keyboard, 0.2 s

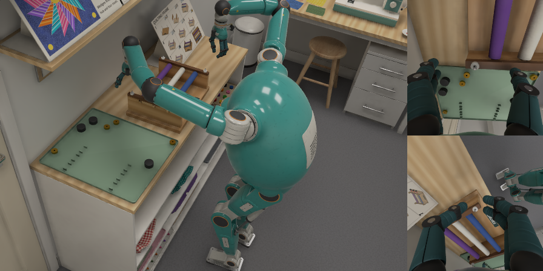R 164 1184 1792, 0 100 0, 60 0 -80, 28, tips 0 -23 145, 12 22 147, -12 22 147. L -219 1250 1549, -1 100 0, 92 1 -39, 126, tips 0 75 145, 12 -73 147, -12 -73 147. Base. Camera 1403, 6 70 71, 100 -8 0

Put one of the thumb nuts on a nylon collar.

R> a21 f2 s4 q2 z6 thumb 0 -3 0 index 0 3 0 middle 0 3 0 L> d3 r2 s12 q6 x17 thumb 0 -13 0 index 0 12 0 middle 0 12 0
